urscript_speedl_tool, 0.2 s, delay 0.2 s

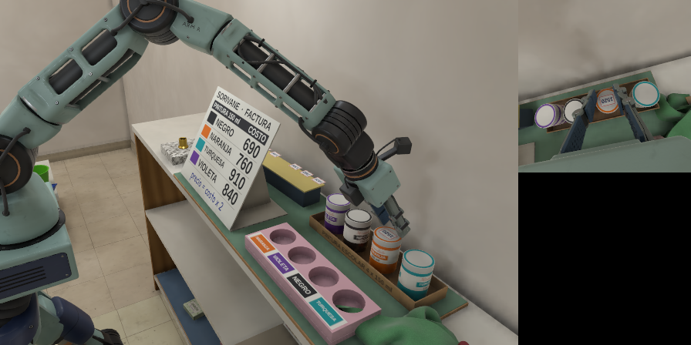R 272 471 706, 51 81 28, 49 0 -87, 38. Base. Camera 597, 1 46 89, 100 -1 0

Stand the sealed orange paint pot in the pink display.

speedl(in_tool([-0.025, 0.001, -0.003, 0.00, 0.16, 0.00]), a=5)
rq_move(184)
set_base([0.000, 0.000, 0.00])
